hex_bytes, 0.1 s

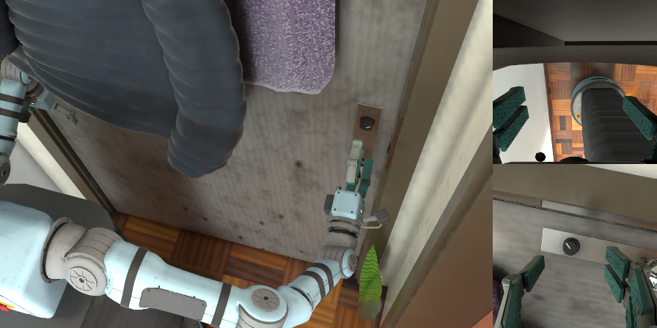R 144 1214 595, 26 -8 96, 20 98 3, 81. L -626 1436 844, 0 100 0, 96 0 -29, 120. Camera 2341, -7 90 43, 100 8 0

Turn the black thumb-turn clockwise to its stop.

80280C7548417FE7F9079800800800800800800000
